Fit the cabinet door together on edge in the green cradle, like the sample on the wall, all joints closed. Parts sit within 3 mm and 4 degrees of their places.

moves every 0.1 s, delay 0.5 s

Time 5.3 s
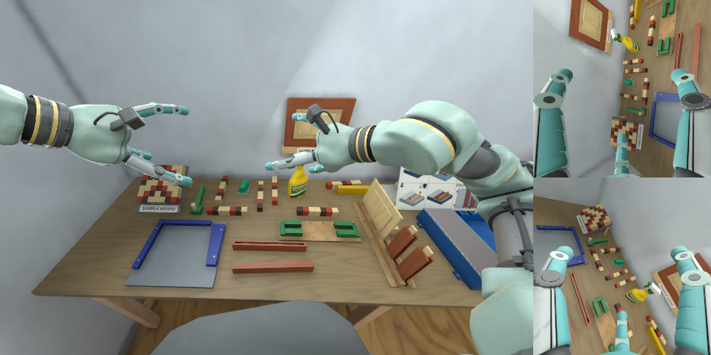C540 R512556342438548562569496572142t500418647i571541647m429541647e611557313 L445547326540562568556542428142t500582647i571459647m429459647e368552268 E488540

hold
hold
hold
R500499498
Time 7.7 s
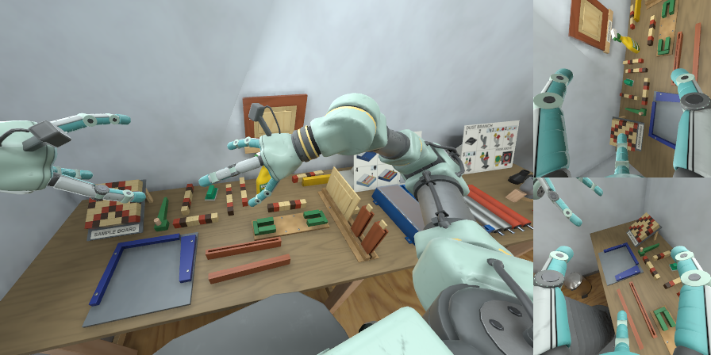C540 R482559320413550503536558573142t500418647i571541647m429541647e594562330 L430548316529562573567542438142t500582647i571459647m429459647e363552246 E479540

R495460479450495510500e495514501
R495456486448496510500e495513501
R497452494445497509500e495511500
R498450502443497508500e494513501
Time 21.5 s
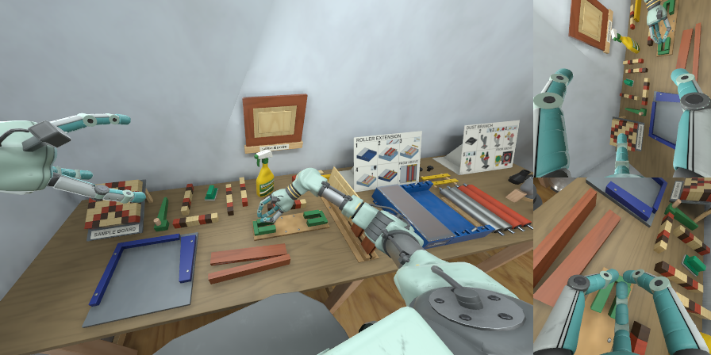C540 R497646361429568482477501597008t500486647i509505647m489506647e584606317 L430547316529562573567542438142t500582647i571459647m429459647e363552246 E479540

R491501489502501492500t500480499i521512499m480512499
R485502483503502487500t500477500i524514500m476514500
R480502480504502483500t500474500i525514500m476514500
R477503477504502480500t500478500i519511500m481511500
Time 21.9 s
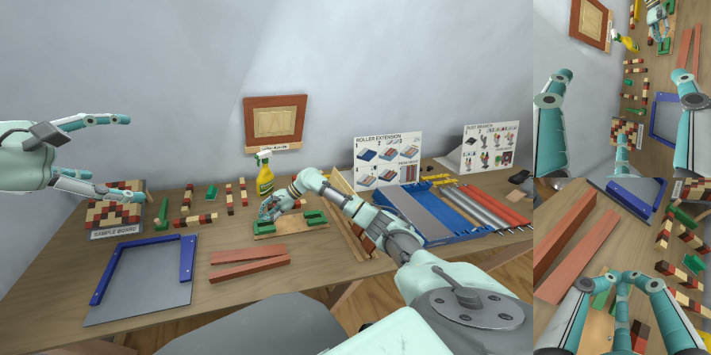C540 R497646362429568482477501597001t500491647i507504648m493504648e585606318 L430547316529562573567542439142t500582647i571459647m429459647e364552246 E479540

R475503477504503478500
R475504477505503477500
R475503478505503477500
R474504478505503476500
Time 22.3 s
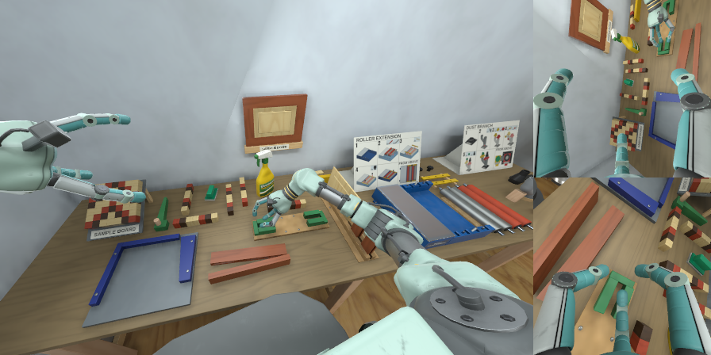C540 R495647359435574484478501598052t500466647i529517647m471517647e584605318 L430547316529562573567542438142t500582647i571459647m429459647e363552246 E479540

R473504478505503476500
R471505477505503476500
R469506477505503477500
R468508477505503479500
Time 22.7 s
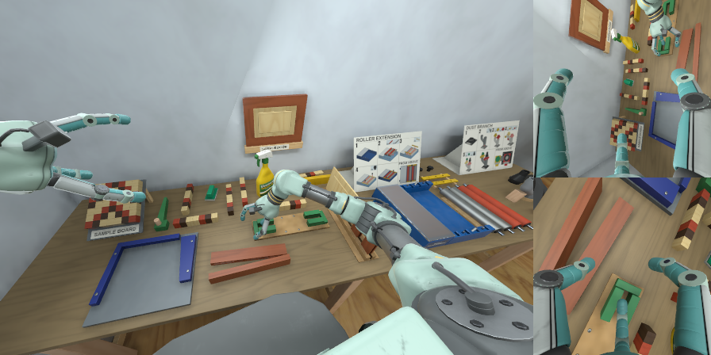C540 R488649352453588489481502598086t500449647i544525647m456525647e578602323 L430547316529562573567542439142t500582647i571459647m429459647e364552246 E479540

R469508478504503481500
R473507481504502485500
R479505485503501489500
R488503490502501493500e472500497
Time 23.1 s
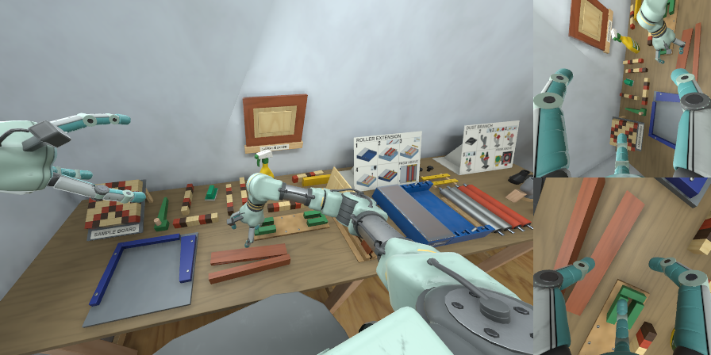C540 R480651346477597495484501599086t500448647i544525647m456526647e564598330 L430547316529562573567542439142t500582647i571459647m429459647e364552246 E479540

hold
hold
hold
hold
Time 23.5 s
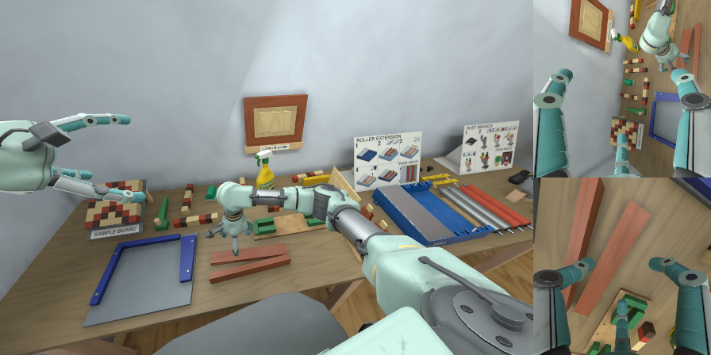C540 R471654339498600500487500599086t500448647i544525647m456526647e542594333 L430548315529562573567542439142t500582647i571459647m429459647e364552246 E479540

hold
hold
R499509498499499501500
R497519498
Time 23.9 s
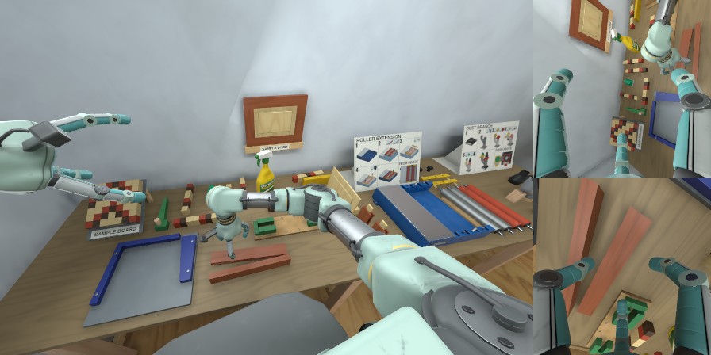C540 R469655338501600501488499599086t500448647i544525647m456526647e539594332 L430548315529562573567542439142t500582647i571459647m429459647e364552246 E479540

R497530498
R499534499
R500532499500500501500
R501529499
R501524499
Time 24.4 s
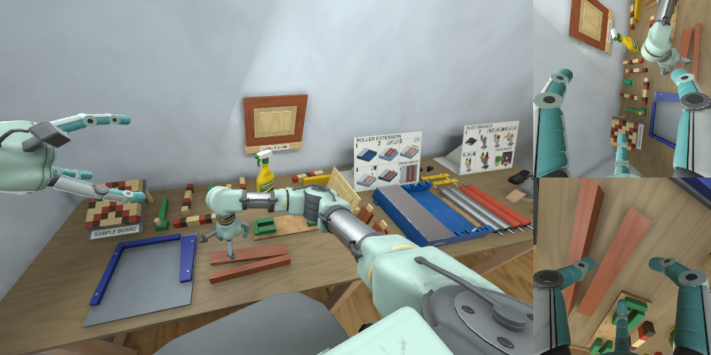C540 R469655338501600501488499599086t500448647i544525647m456526647e539595332 L430548315529562573567542438142t500582647i571459647m429459647e364552246 E479540

R502520499
R502513499
hold
hold
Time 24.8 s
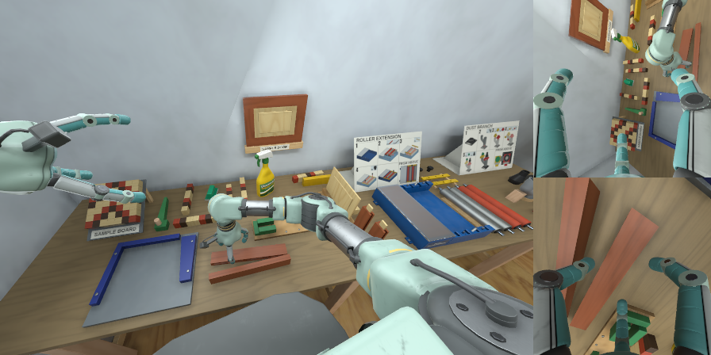C540 R468665338500600500487500599086t500448647i544525647m456526647e538601329 L430548315529562573567542439142t500582647i571459647m429459647e364552246 E479540

hold
hold
Rt500505500i496498500m504498500
hold
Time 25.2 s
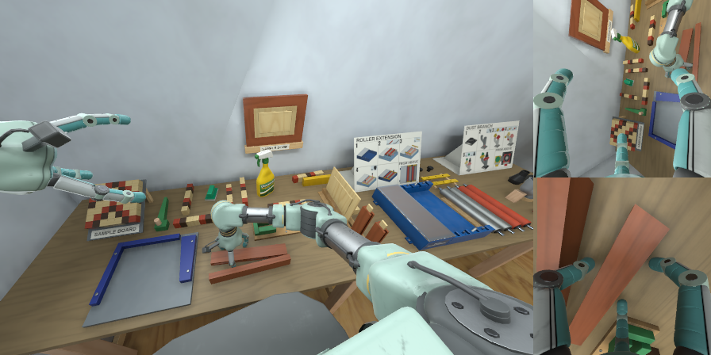C540 R468672338500600500487500599086t500448647i544525647m456526647e537605326 L430548315529562573567542439142t500582647i571459647m429459647e364552246 E479540

Rt500505500i496498500m504498500
Rt500505500i496498500m504497500
Rt500505500i496498500m504497500
Rt500505500i496497500m504497500
Rt500505500i496497500m505498500
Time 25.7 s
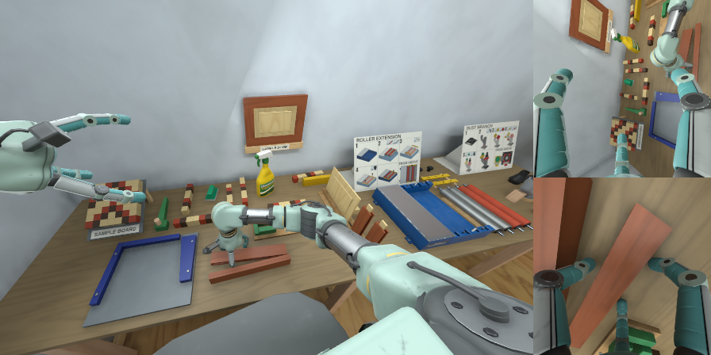C540 R468673338500600500487500599082t500451647i543524647m457525647e537605326 L430548316529562573567542439142t500582647i571459647m429459647e364552246 E479540

Rt500505500i496497500m505498500
Rt500500499i495498500m505497500
Rt500498500i495498500m505497500
Rt500498500i495497500m505497500
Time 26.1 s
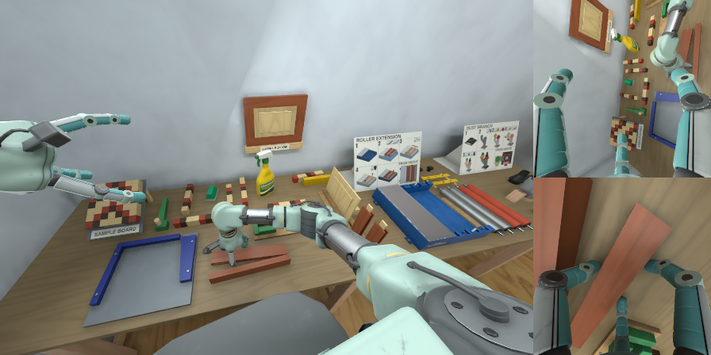C540 R468673338500600500487500599071t500457647i538522647m462522647e537605326 L430548316529562573567542439142t500582647i571459647m429459647e364552246 E479540

Ri495497500m505497500
Ri495497500m505497500
R501499499i495497500m502499500
Ri495497500m500500499
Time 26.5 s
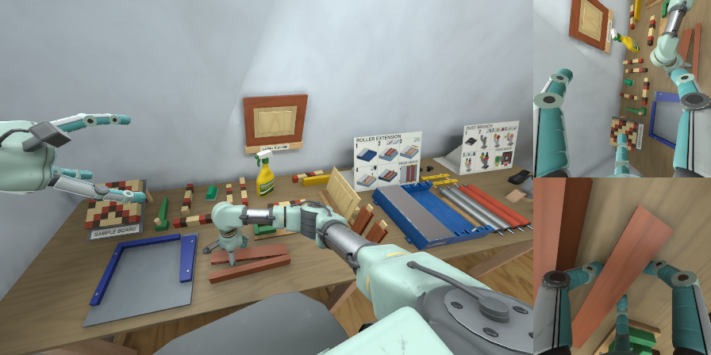C540 R468673338500600500487500599061t500460646i533519647m468519647e537605326 L430548316529562573567542439142t500582647i571459647m429459647e364552246 E479540

Ri499499500m501499500
Rt500512498i488492495m514491495
Rt500522494i477485488m526485488
Rt500530490i470481481m531481481
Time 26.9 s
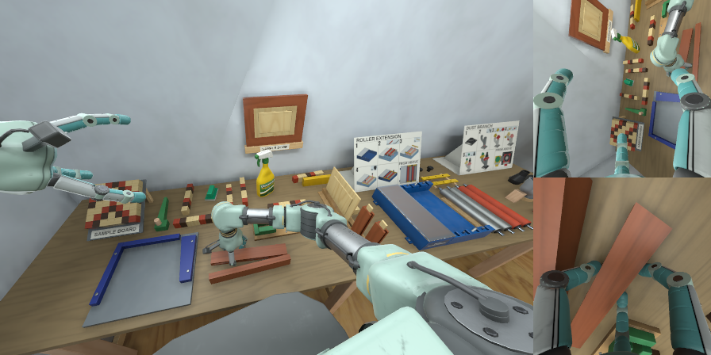C540 R468673338500600500487500599054t500458647i527516647m473516647e537605326 L430548315529562573567542439142t500582647i571459647m429459647e364552246 E479540

Rt500530489i478482485m521482486
Rt500533487i487481489m511481490
Rt500531489i494480493m505480494
R501495500i494479492m505479493
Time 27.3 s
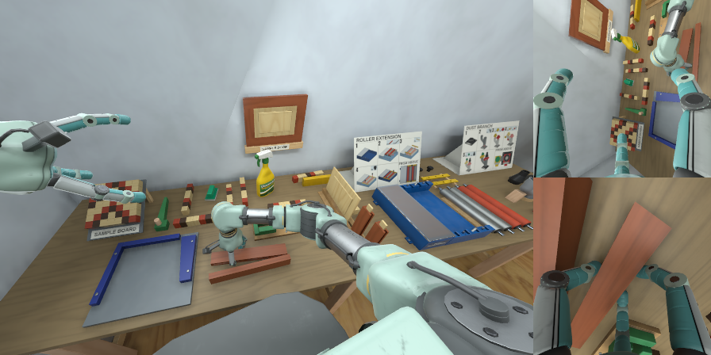C540 R468673338500600500487500599041t500460647i518514645m482514644e537605326 L430548316529562573567542439142t500582647i571459647m429459647e364552246 E479540

R501491500i495478492m504478493
R501484500
R501478499t500531488i496477492m503478492
R501470499i497477492m502477492
